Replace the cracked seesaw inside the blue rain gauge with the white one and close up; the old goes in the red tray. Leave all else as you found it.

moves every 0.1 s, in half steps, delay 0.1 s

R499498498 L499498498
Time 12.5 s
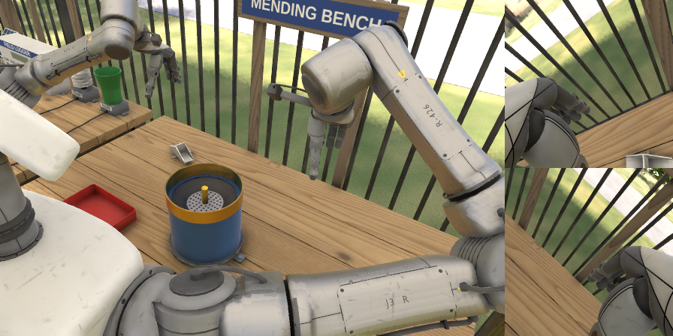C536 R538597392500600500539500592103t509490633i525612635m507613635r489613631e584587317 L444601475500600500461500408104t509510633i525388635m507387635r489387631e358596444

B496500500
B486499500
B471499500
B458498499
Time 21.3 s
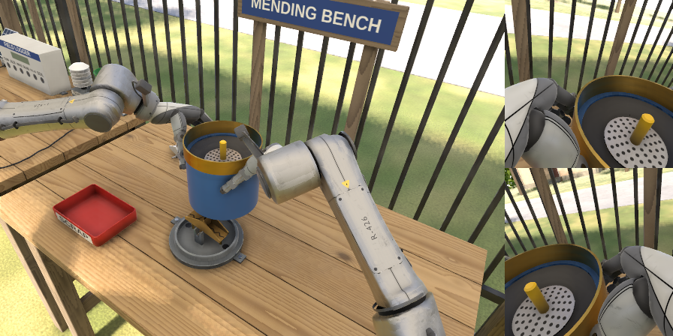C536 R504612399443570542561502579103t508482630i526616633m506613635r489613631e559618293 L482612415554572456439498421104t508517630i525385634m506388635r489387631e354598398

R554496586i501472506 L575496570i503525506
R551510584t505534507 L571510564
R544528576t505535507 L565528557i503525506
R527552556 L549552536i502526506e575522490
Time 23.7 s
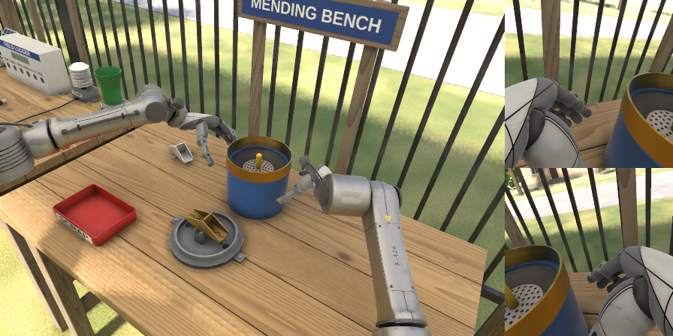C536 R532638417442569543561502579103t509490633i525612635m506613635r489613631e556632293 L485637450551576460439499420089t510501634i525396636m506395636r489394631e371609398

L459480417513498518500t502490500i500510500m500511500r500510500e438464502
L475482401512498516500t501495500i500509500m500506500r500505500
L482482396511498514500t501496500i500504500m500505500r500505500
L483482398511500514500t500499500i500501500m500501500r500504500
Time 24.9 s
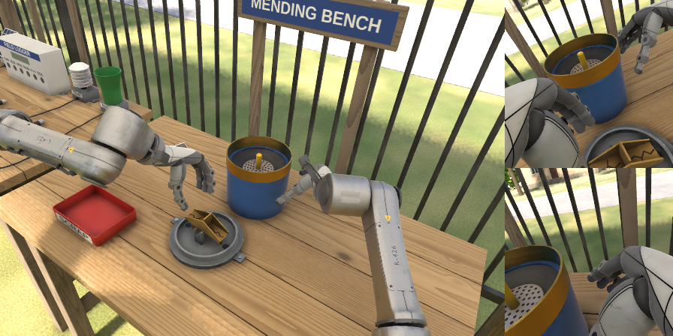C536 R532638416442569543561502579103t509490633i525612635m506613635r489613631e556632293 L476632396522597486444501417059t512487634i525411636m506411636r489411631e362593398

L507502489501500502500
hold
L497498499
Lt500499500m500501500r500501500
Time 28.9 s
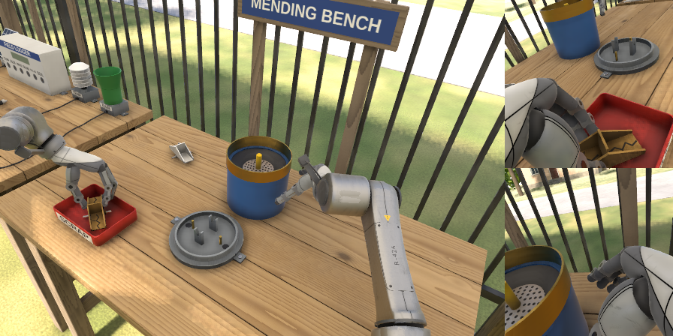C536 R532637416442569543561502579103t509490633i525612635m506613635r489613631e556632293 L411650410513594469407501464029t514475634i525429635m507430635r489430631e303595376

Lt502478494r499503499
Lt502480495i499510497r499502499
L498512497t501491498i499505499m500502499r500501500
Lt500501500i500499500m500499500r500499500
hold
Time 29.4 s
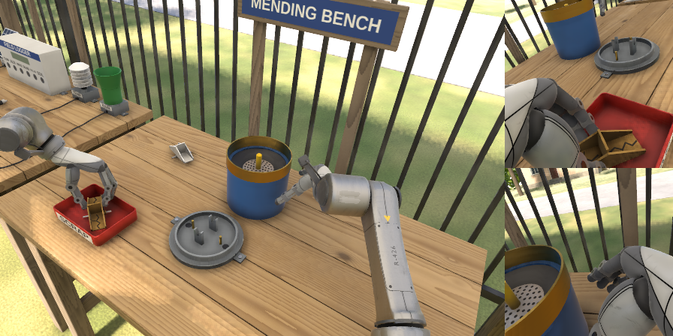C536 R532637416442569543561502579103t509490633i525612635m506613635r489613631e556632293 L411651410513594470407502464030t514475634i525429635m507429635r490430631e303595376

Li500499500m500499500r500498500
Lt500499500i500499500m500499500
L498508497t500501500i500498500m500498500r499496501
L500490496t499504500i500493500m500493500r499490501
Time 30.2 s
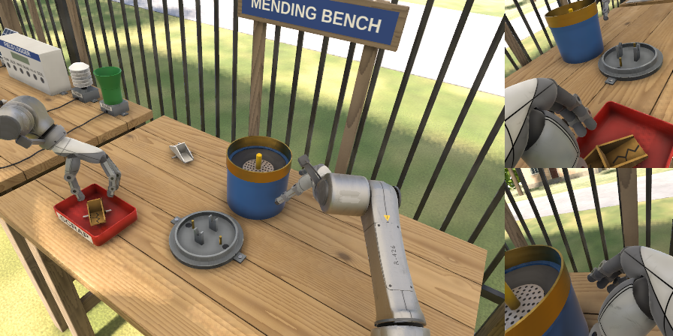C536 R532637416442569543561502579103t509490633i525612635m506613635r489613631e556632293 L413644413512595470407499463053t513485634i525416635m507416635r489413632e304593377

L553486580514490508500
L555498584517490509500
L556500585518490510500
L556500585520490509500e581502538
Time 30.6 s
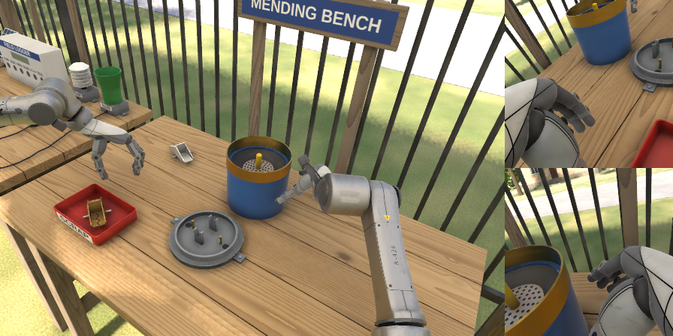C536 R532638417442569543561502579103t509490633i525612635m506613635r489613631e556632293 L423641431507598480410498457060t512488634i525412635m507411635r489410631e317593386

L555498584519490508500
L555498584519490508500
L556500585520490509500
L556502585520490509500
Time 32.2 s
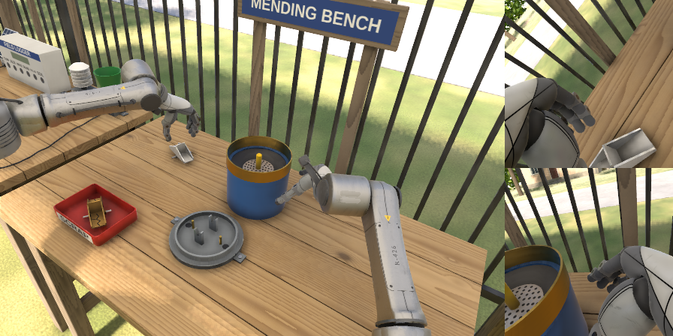C536 R532638416442569543561502579103t509490633i525612635m506613635r489613631e556632293 L452642479491599511419499441060t512487634i525412635m507411635r489410631e371595398

L500532496502500499500t501494500i500504500m500504500r500504500
L500538496t501494500i500505500m500505500r500505500
L498530497t501495500i500505500m500505500r500505500
L498526497t501496500i500505500m500505500r500505500
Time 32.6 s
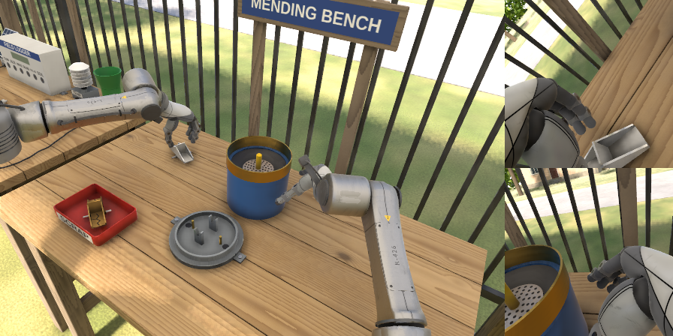C536 R532638417442569543561502579103t509490633i525612635m506613635r489613631e556632293 L453648478492599512419500441051t513482634i525416635m507415635r489415631e371598398

L498522497i500505500m500505500r500505500
L498514497t500497500i500505500m500505500r500505500
Lt500497500i500505500m500505500r500505500
Lt500497500i500505500m500505500r500505500
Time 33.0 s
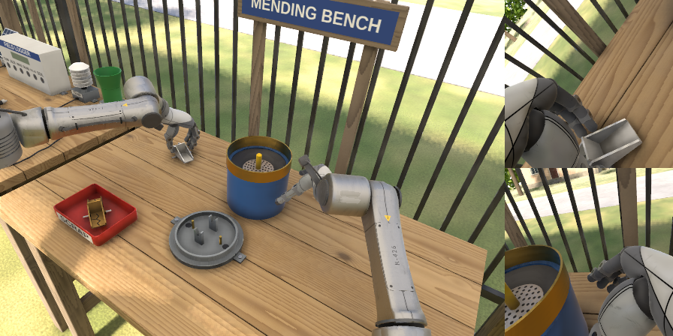C536 R532638416442569543561502579103t509490633i525612635m506613635r489613631e556632293 L453652478492599512419500441041t514479634i525422636m507421635r489421631e370601398

Lt501497500i500505500m500505500r500505500
Lt501497500i500505500m500505500r500505500
Lt501496500i500505500m500505500r500505500
Lt500501500i500503500m500505500r500505500
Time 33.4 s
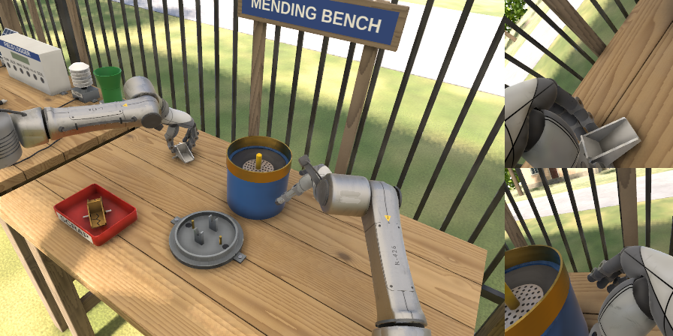C536 R532638416442569543561502579103t509490633i525612635m506613635r489613631e556632293 L452652478492599512419500441032t514476634i525428636m507427635r489427631e370601398

Lt500496499i500503499m500501499r500505500
L497494499t501487498i499506498m500502499r500504500
L499470498t502478495i499509497m500503498
L501444490t502478495i499511497m499505498
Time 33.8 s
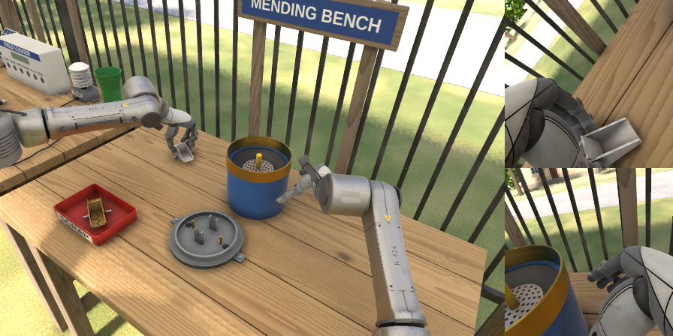C536 R532638417442569543561502579103t509490633i525612635m506613635r489613631e556632293 L452652478492599511419500441030t514475634i525429635m507428635r489433631e370601398

L510436462500496500500t502479494i499513496m499508497r500504499
L519446430500492500500t502479494e476464498
L527466409500490500500t502479495m500508498
L531480400500490500500t502479495m500507498
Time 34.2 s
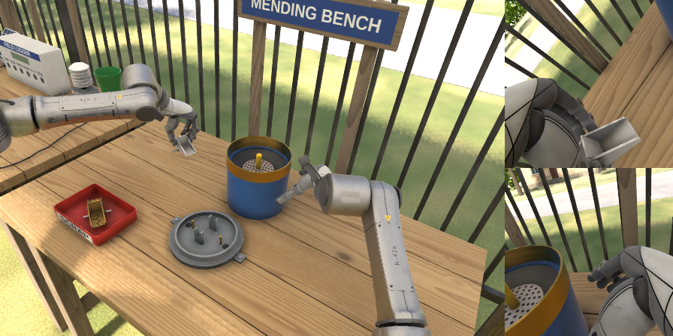C536 R532638416442569543561502579103t509490633i525612635m506613635r489613631e556632293 L456640469491599512421501438029t515474634i525429635m506429635r489433632e366594398

L531488397499488498500t502479495
L533488396497488499500t502478494
L532488394498488501500t502478494
L532486394498488501500t501478494
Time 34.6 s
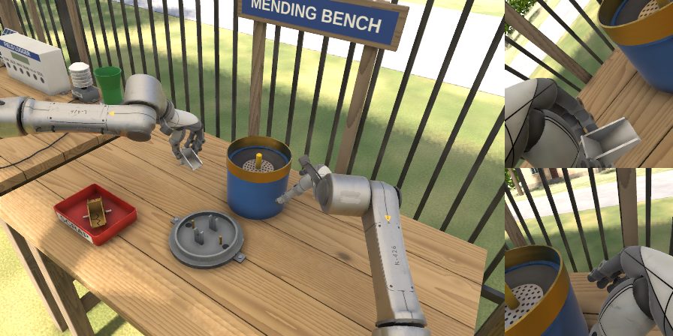C536 R532638416442569543561502579103t509490633i525612635m506613635r489613631e556632293 L463637447491599511427501432029t515474634i525429635m506429635r489433632e363591398

L533486396498488501500t501478494e527488498
L533488396498488501500t501478494e536486497
L535488395498488501500t501478494e542484496
L533488396500488500500t501478494e548484494
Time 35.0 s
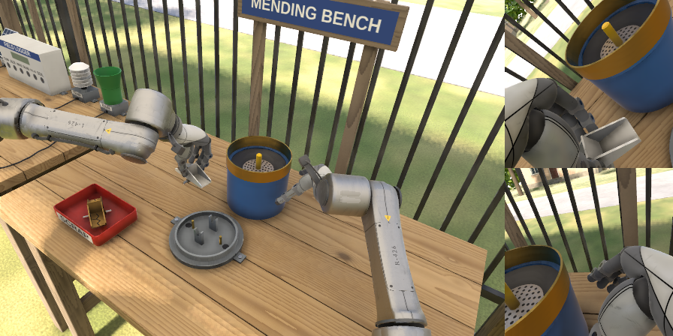C536 R532638416442569543561502579103t509490633i525612635m506613635r489613631e556632293 L470635425490599510434501425029t515474634i525429635m506429635r489433632e367588398

L532488394500490500500t501478494r500504498
L531488397498490501500t501478494
L531492400498488501500t501478494
L529500408498488501500t501478494i498512497r500503499
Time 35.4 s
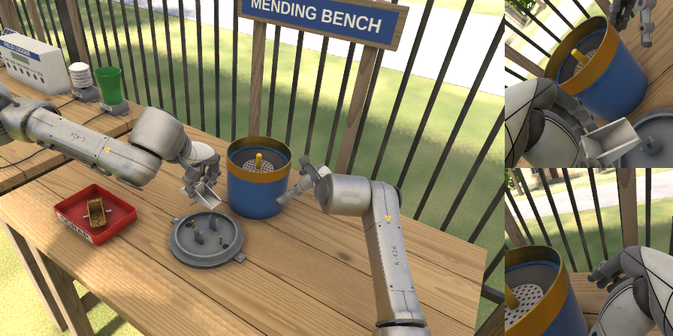C536 R532638416442569543561502579103t509490633i525612635m506613635r489613631e556632293 L478633403489599509440501420029t515474634i525429635m506429635r489433631e377585396

L519516435498490501500t501478494
L508530467500492500500t501478494
L500524488t501478494e515512498
L498508497t501478494e506504499
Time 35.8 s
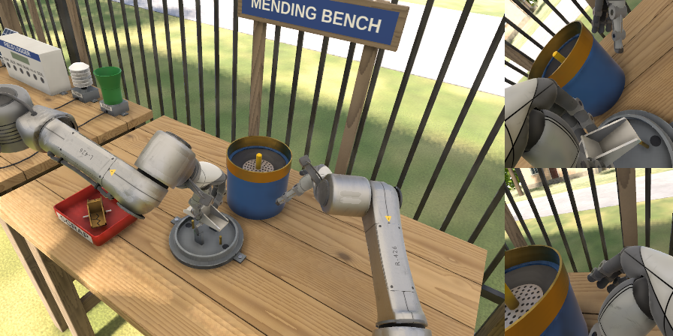C536 R532638416442569543561502579103t509490633i525612635m506613635r489613631e556632293 L481637392488599508446501416029t515474634i524429636m506429635r489433631e387586395

L499498498t501478494e502500499
Lt501478494
Lt501478494
L497504502498502501500t501478494
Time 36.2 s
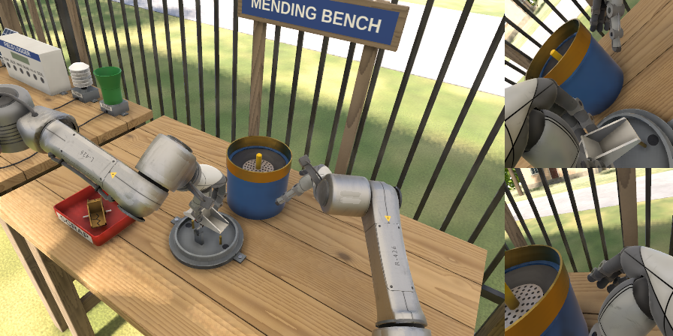C536 R532638416442569543561502579103t509490633i525612635m506613635r489613631e556632293 L482637392488599508446501416029t515474634i524429636m506429635r489433631e388586394

L497512502498504501500t501478494
L498516501t501478494
L499516498t501478494
L497518499t501478494
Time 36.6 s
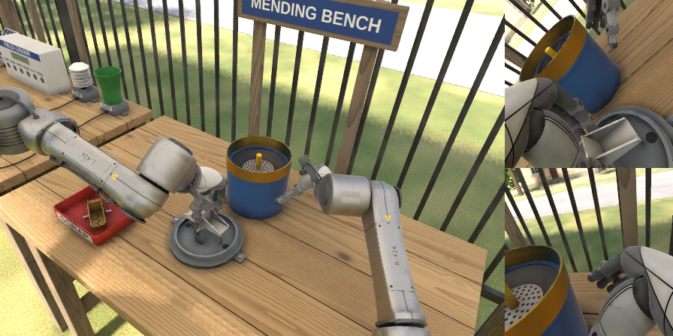C536 R532638416442569543561502579103t509490633i525612635m506613635r489613631e556632293 L482640392488599508445500417029t515474634i524429636m506429635r489433631e387587395

L497516499t500478494
L497510499t500478494
Lt500478494
Lt500478494
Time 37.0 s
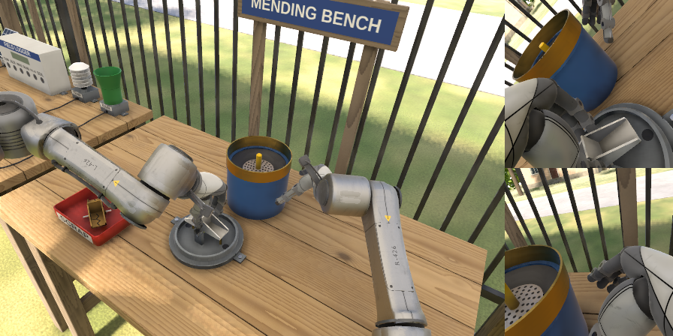C536 R532638416442569543561502579103t509490633i525612635m506613635r489613631e556632293 L482643392488599508445500417029t515474634i524429636m506429635r489433631e388589395

Lt500478494
Lt500484496i499509497m500505498r500502499
Lt500494499i500503499m500502499r500501500
L497500499t500501500i500499500m500499500r500499500
hold
Li500499500m500499500r500498500
L497496499t500501500i500499500m500499500r500498500
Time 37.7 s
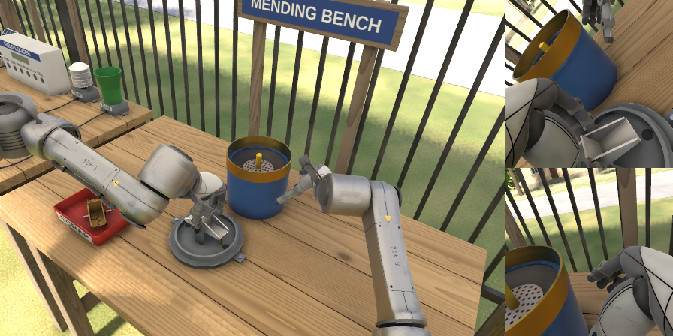C536 R532638416442569543561502579103t509490633i525612635m506613635r489613631e556632293 L482643392488599508445500417032t514476634i525428636m507427635r489432631e388590395

L499490498t500503500i500497500m500497500r500497500
L499468498t499506500i500492500m500493500r500492500
L492446502499500498500t499508500i500489500m500490500r500488500
L469434519494502490500t499509500i500489500m500489500r500487500
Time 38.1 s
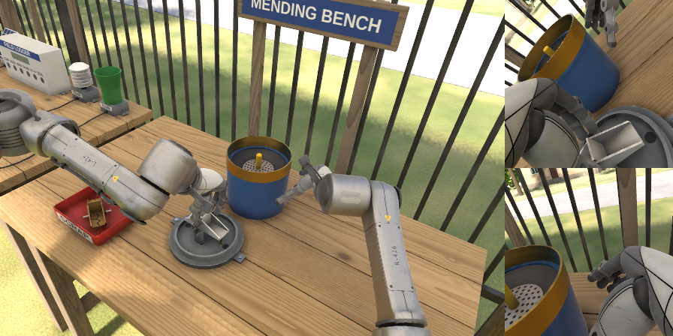C536 R532638416442569543561502579103t509490633i525612635m506613635r489613631e556632293 L482639392488599508445500417042t514480634i525422636m507422635r489426631e388588395

L449438540488502484500t499509500i500489500m500489500r500486500e413486515
L443458565482502478500t498510500i500490500m500489500r500486500e393502516
L453480582479502473500t498510500i500489500m500489500r500487500
L478498595480502470500t498511500i500489500m500489500r500488500
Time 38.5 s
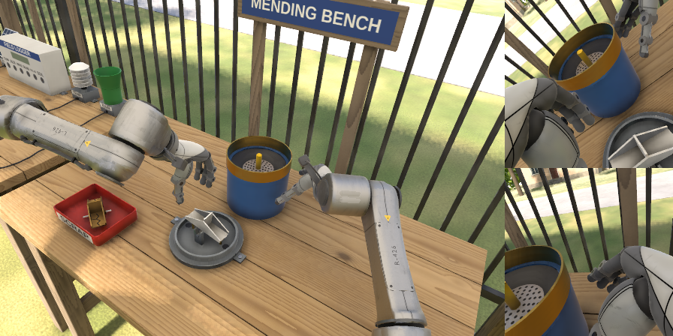C536 R532637416442569543561502579103t509490633i525612635m506613635r489613631e556632293 L473629402501600498443499418068t512492634i525408636m507408636r489408631e372585397

L501508602480502470500t498511500i500489500m500489500r500489500
L513512607481502472500t498511500i500490500m500489500r500489500
L517514606481502472500t499509499i500490499m500489500r500490500
L517514606480502470500m500492500r500492500
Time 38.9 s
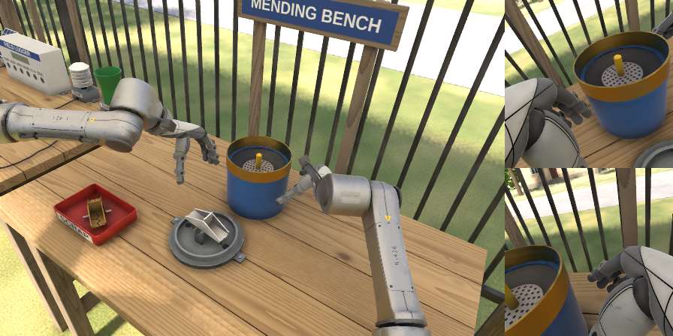C536 R532638416442569543561502579103t509490633i525612635m506613635r489613631e556632293 L474630423521596483441498419097t509506634i525393636m507393636r488393632e360594398

L518516604480500470500i500496499e523542503
L522518594480500470500e535538500
L530518577480500470500
L542518547482500471500
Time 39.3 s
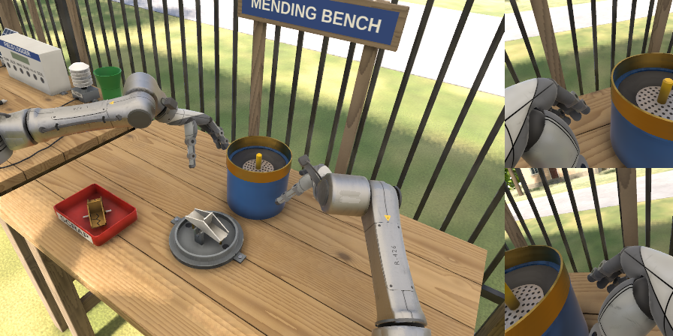C536 R532638416442569543561502579103t509490633i525612635m506613635r489613631e556632293 L479633444540586467440498420104t509510633i525388635m507387636r488387632e363602399

L549520515483500473500
L548516490486502476500
L537512480488500484500
L521504485495500491500
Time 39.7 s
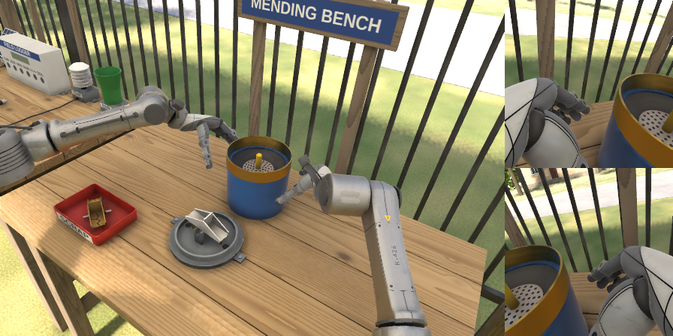C536 R532638416442569543561502579103t509490633i525612635m506613635r489613631e556632293 L489637447554572457438500421104t509510633i525388635m507387636r488387632e372611398

hold
L500498496
hold
R495498499 L500498496
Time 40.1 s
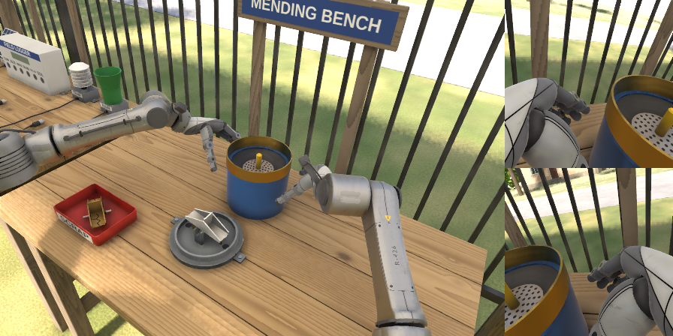C536 R532638416442569543561502579103t509490633i525612635m506613635r489613631e556632293 L491637446556571456438500421104t509510633i525388635m507387636r488387632e374613397

R480494505501500497500 L512498486
R462492511500500496500 L527496472
R456494517500500496500 L533496469
R463496520 L529498471
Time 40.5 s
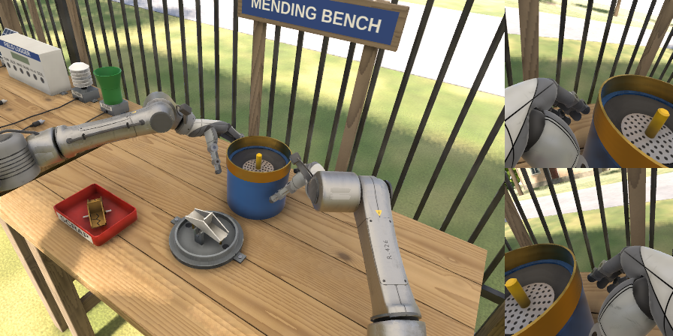C536 R527637418444570543561501579103t509490633i525612635m506613635r489613631e555631294 L496637442556571456439500421104t509510633i525388635m507387636r488387632e375613397

R468496521 L527498475e521498497
R470496520 L525498476e522492498
R477496512 L516496481500500500500i501504502e517498497
Rt501506502i502495502 L511496487t501493503
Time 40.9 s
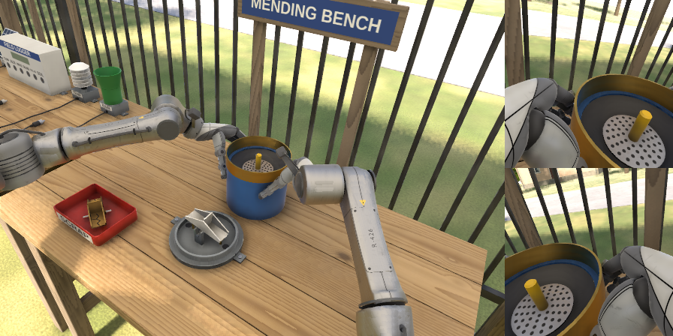C536 R522637422444571543561501579103t508483630i523618633m506613635r489613631e553630299 L501637438556571457439500421104t508518630i523381632m506387636r488387632e378612397

Rt501510504i502493503 Lt501490504i503509504m500501500
R490494503t502512504i502491503 Lt502486505i503510504
R490488503t502514505i502490504 L505490490t502484506i503511504
R490480503t502516506i503490504 L505482490t502483506i503512504
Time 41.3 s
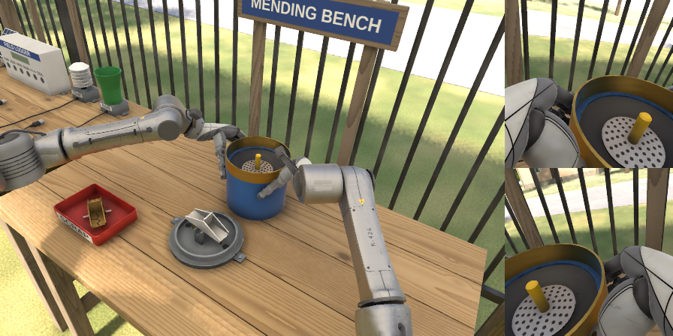C536 R522637422444571543561501579103t508481629i523617633m506613635r489613631e553630300 L501637438556571457439500421104t508519630i523382633m506387635r488387632e379612397

R489466502t502518506i503489504 L504468488t503481506i503513505
R489460502t503519506i503488504 L504460488t503479507i503514505
R489468502t503521506i503487504 L504470488t503478506i503516505
Rt503522506i503485504 L507486489t503476507i503517505
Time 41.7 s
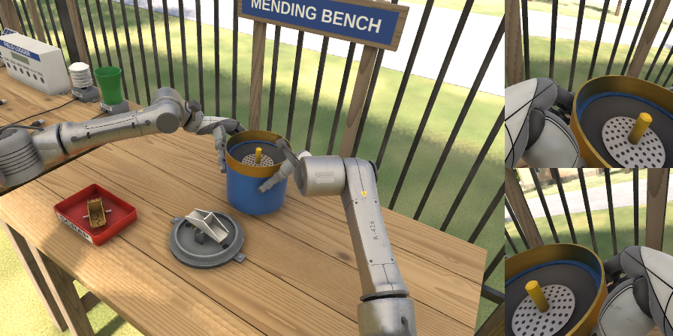C536 R522632422444571543561500579103t508482630i524617633m506613635r489613631e553628300 L501631438556571457439500421104t508518630i524382633m506387635r488387632e379610397

Rt503523506i503484505 Lt503475507i503518506
Rt503524506i502483505 Lt504474507i503520506
Rt504525506i502482505 Lt504473507i502521506m500502500
Rt504526506i502480506 Lt504472507i502523507
Rt504527506i502479506 Lt504471507i502524507
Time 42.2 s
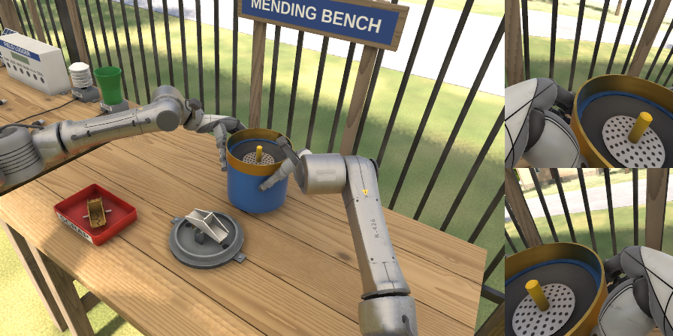C536 R522631422444571543561500579103t508484631i525618633m506613635r489613631e553627301 L501631439556571457439499421104t508516631i525381632m506386635r488387632e379609397

Ri502478506 Lt504469507i502525507
Rt504528506i502477506 Lt504469507i502526507
R486480504i501476506 L506482487i501527507
R486450504500500500500t504530507i501475506 L507452489
R483422499i501475506e495466526 L503424482500502500500i501527507
R474408488499500503500t504532507i501475506e497458523 L493410469498502501500
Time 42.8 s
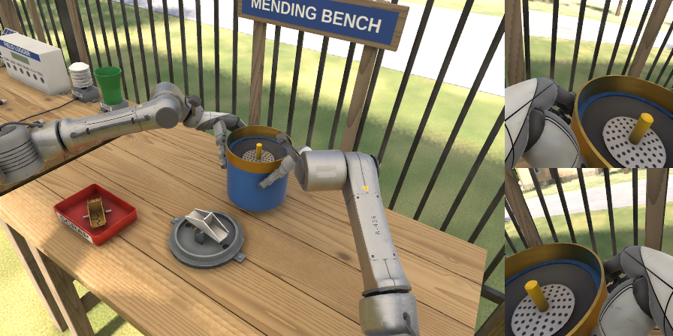C536 R522628422444571543561501579103t508483631i525617633m506613635r489613631e554625301 L501627439556571457439499420104t508517630i525383633m506388635r488387632e379607397

R457418467e502464511 L477418451i501527506m500499500
R437442442t505533507e510478489 L459444424
R424472424e513494476 L443474406i501527506e420494506
R417488417e512502474 L437490400e414500505
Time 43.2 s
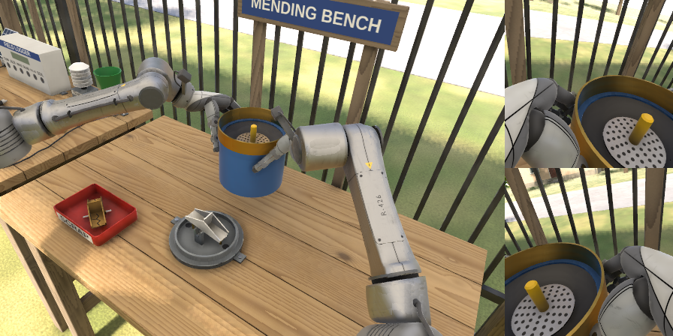C536 R516613415444571543562501579103t508483631i525617633m506613635r489613631e556618300 L495612432555571457440499420104t508517630i525383633m506387635r488387632e371600398

R416494415 L436496398497502499500e417506498
R417496417 L438498397e424504494
R420506422i502475506 L441506402t505468507
R428526431 L450528413i501527506
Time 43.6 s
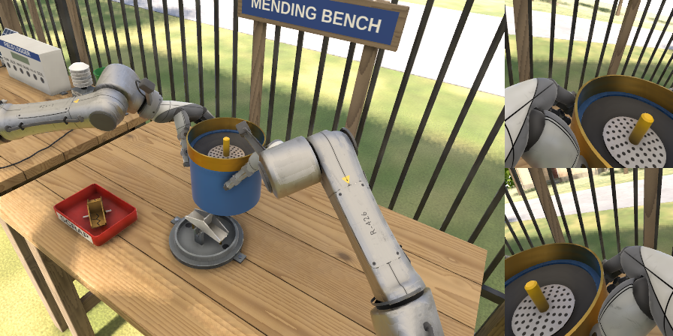C536 R502611396444571543562501579103t508483631i525617633m506613635r489613631e559617293 L480611413556571457440499420104t508517630i526383633m506387635r488387632e351600398

R445548451 L467550434t505467507
R468570477 L489572458i501526506
R484576496 L503576477t505466507
R488562503 L510562485
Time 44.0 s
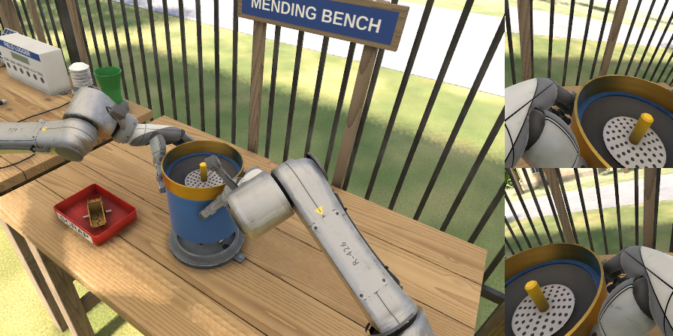C536 R492621385444571543562501579103t508483631i525617633m506613635r489613631e561622287 L471621402556571456440499420104t508517630i525383633m506387635r488387632e340606396

R488544503500500500500 L510544485t505466507
R487534501 L509534483
R488524503 L508526486
R489512504
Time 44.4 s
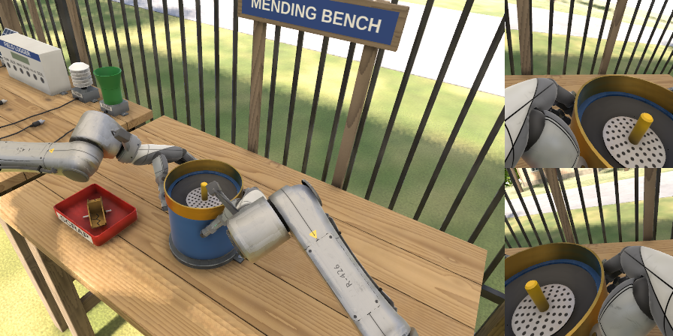C536 R492632385444571542561502579103t508483631i525617633m506613635r489613631e561628284 L471632401555571456439498421104t508517630i525383633m506387635r488387632e340614395

Lt505467507
L508498486i501526506
hold
R498498497 L500498493
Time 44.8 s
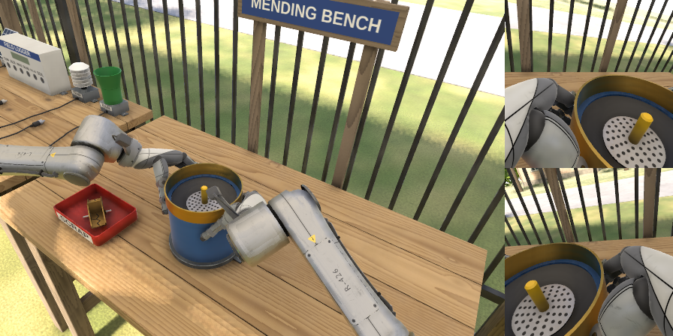C536 R492634385444571542561502579103t508483631i525617633m506613635r489613631e560628283 L471634401555571456439498421104t508517630i525383633m506387635r488387632e339615395

R516498481 L480498510
R536494467i501476506 L460496526i501525506
R550486456 L444488539e451472488
R555474453t502513502i500489502e517478427 L441474542t502487502i500511502
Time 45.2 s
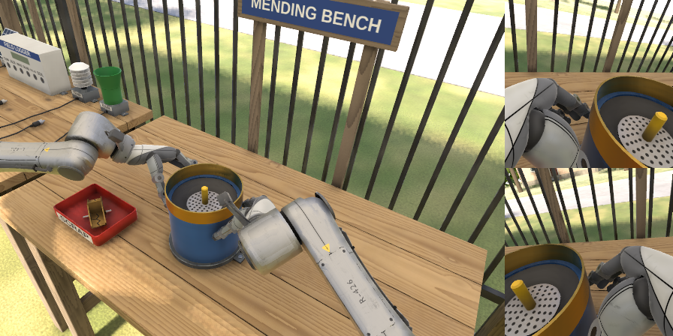C536 R498633380444571542561502579082t511508637i527600638m506613635r489613631e563627277 L465634405555570455439498421082t511492637i526401638m506387635r488387632e335614394

R554456454t498489499i499507499 L444454543t498511499i499492499
R545446462t497478496i498517496 L452446536t497522496i499483496
R532450471t497479495i498517496 L463450527t497521496i499484496
R520466483 L477466516t498513497i499489497
